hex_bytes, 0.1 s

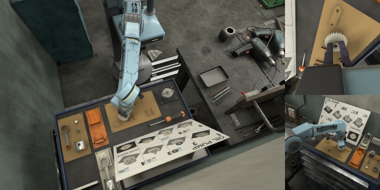R -63 828 259, -10 98 -19, -82 3 57, 16. Base. Camera 874, 2 91 41, 100 -3 0

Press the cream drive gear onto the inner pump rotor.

73D78B73D8047EC75FFFF800800800
